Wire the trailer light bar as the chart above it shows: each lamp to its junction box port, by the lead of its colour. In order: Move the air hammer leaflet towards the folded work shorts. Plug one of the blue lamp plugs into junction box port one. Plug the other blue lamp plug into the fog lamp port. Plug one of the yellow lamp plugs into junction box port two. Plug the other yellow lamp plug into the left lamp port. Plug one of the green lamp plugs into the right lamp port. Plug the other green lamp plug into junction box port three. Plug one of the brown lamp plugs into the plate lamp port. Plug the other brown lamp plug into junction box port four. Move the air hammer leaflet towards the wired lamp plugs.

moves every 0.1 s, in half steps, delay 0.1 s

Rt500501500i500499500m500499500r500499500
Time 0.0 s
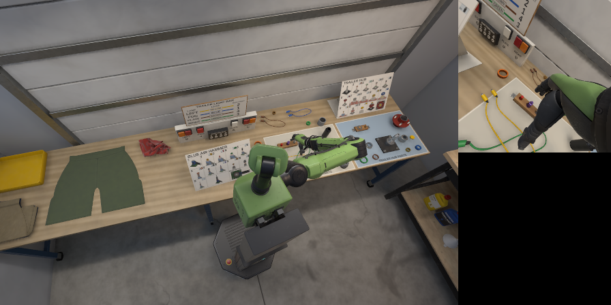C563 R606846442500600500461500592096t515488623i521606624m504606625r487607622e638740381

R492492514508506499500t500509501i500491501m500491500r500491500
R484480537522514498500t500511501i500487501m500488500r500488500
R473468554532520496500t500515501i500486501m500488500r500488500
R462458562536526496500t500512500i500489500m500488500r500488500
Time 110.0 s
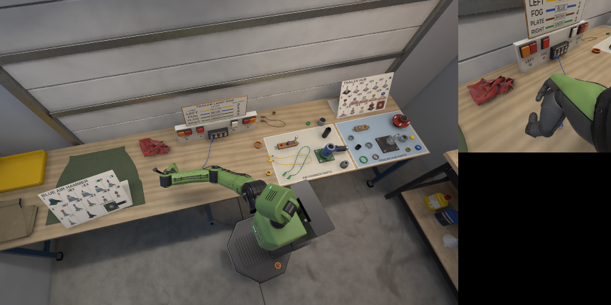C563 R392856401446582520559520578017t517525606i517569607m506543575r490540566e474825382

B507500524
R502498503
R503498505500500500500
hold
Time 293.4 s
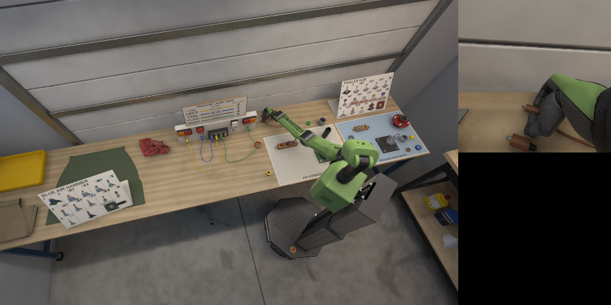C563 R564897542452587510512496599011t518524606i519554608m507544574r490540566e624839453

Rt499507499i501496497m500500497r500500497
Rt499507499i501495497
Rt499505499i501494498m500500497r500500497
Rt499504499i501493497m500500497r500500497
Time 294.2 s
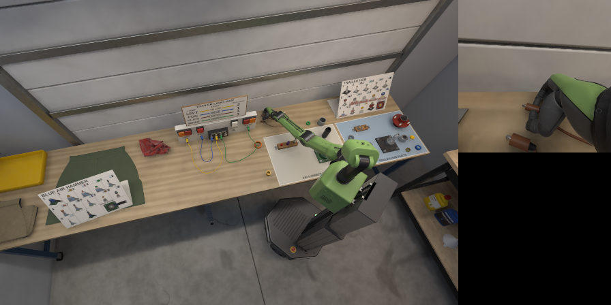C563 R564897542452587510512496599004t518530606i519554608m507544569r490540561e625839453

R502490502t500511495i503485490m500500497r500501498
R502476502502502500500t500515493i504482487m500501498r500501498
R500454502503504504500t500512493i504482487m500501498
R498438498501508510500t500507495i503485490m500501498r500501498
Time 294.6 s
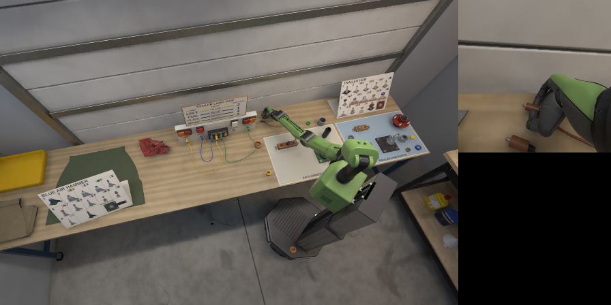C563 R564895542452587510513495599003t518531607i519555609m507544565r490542557e626841453

R497420494500514516500t499503496i502489493r500501499
R496408488499518522500i503488492
R497398480495522527500i502487491
R497394474492526531500t500506495i501486490
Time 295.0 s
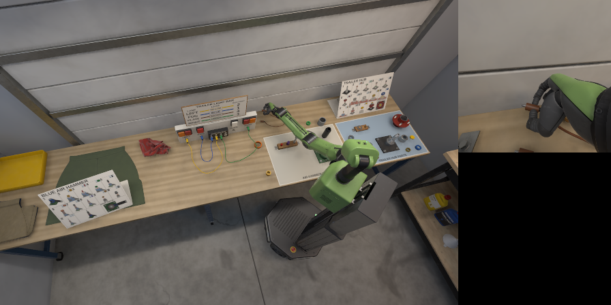C563 R564879541444582515523497597004t518531607i521555609m507545563r490543556e631845451

R496390472490528534500t501508495i504485490
R496392472488528534500t501510494i504483488
R497392476489528536500t500512492i504481486
R495392478489528538500t500513491i505480484
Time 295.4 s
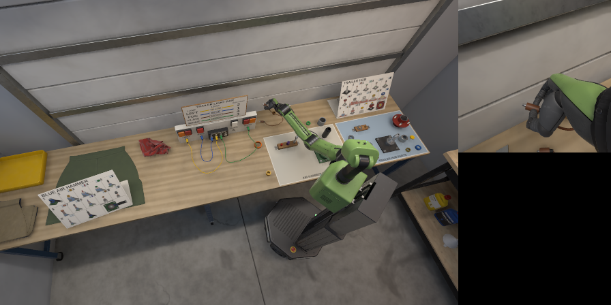C563 R563859537432570522538508592003t519532607i519555609m507545563r490543556e634847450

R495392480493526539500i504480485
R496396482495522541500
R498402486500520542500
R498410488499516540500t500509494i503484489
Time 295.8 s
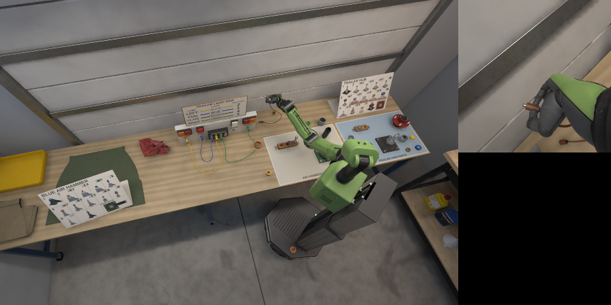C563 R562832532419548534551529581003t519532607i519555609m507545563r490543556e633844452

R497418490501514538500t499504496i502488492m500500499r500501499
R497422490501512536500t499502497
R497424490501512536500
R499422492499510538500r500500501
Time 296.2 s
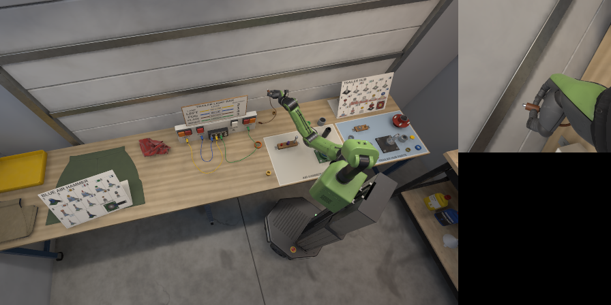C563 R562816531414527543550541576003t518532607i519555609m507545562r490544555e631842454

R497416492497510541500
R497412492496510545500
R497404492494510549500
R499398494493510551500
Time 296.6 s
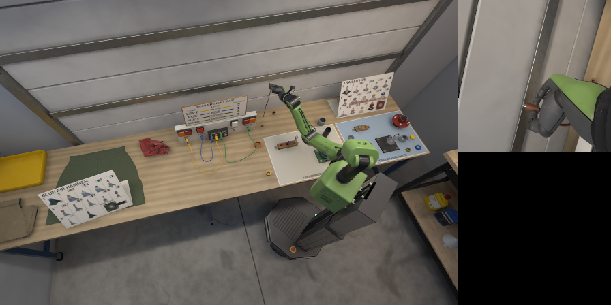C563 R562795529414498550540558571004t518531607i519554609m507545562r490544556e628838456

R499394494491508554500
R499398492489506552500
R497410478488504546500
R497432460489500536500
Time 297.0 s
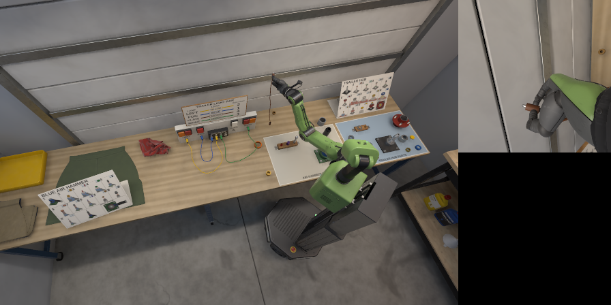C563 R562772528423470557519574564004t518531607i519554609m507545562r490544556e622830459

R495480432494494515500
R497524414499488494500
R500546409502486484500t500504497i502487492m500500501
R505544415504488483500t500506496i503486491
